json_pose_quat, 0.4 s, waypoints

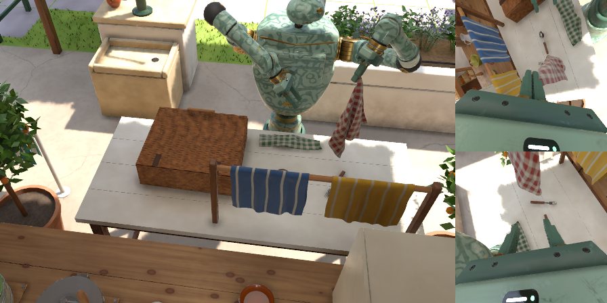R 400 22 337, 19 66 -73, 98 -20 8, 50. L 455 218 518, 28 -37 -89, -69 57 -45, 2. Base. Camera 1771 -70 1474, -67 -10 -73, -14 99 0
{"right": {"position": [0.400, 0.022, 0.337], "rotation": [0.203, -0.711, -0.598, -0.307], "gripper": 0.050}, "left": {"position": [0.455, 0.218, 0.518], "rotation": [0.050, -0.404, 0.883, -0.232], "gripper": 0.002}, "base": [0.000, 0.000, 0.000]}

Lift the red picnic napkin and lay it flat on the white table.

{"right": {"position": [0.399, 0.022, 0.337]}, "left": {"position": [0.455, 0.218, 0.519], "rotation": [0.080, -0.271, 0.935, -0.215], "gripper": 0.003}}
